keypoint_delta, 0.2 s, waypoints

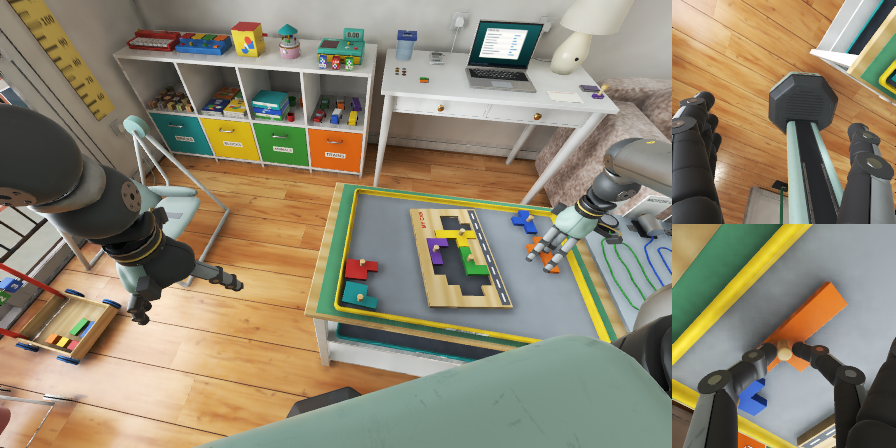R 615 658 434, -4 100 -3, -72 -6 -69, 14, tips 0 -16 145, 23 103 129, 0 16 146, -23 103 129. L -249 439 190, 0 100 0, 97 0 25, 126, tips 0 76 145, 23 -74 147, 0 -74 147, -23 -74 147. Base. Camera 695, 0 79 61, 100 0 0

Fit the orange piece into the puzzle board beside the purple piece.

R500501500494499496504500505t500504499i500500500m500495499r500500500 L500500500500500500500500500 B500500500
